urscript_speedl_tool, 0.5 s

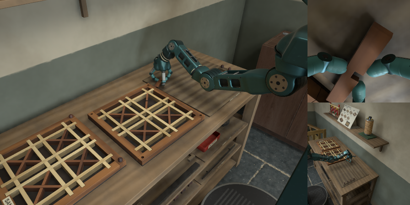R 43 732 1165, 0 100 -1, 93 0 -38, 27, tips 0 -26 136, 17 10 134, -17 10 134. Base. Camera 745, 0 60 80, 100 0 0

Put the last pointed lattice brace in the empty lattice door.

speedl(in_tool([0.000, -0.001, -0.085, 0.00, 0.00, 0.00]), a=5)
rq_move(235)
set_thumb([0.000, 0.000, 0.000])
set_index([0.000, 0.000, 0.000])
set_middle([0.000, 0.000, 0.000])
set_base([0.000, 0.000, 0.000])
